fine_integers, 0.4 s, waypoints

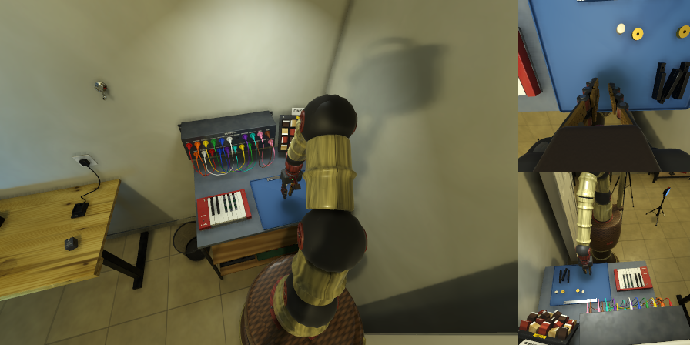R 438 -299 108, 0 1 -100, -32 -95 -1, 20. Base. Camera 41 145 964, 54 -35 -76, -55 -84 0
43752,-29866,10819,-30849,5140,-32,2049,0,0,0

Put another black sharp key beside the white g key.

36112,-44176,7677,-30964,5163,31,2049,-5,-4,-1
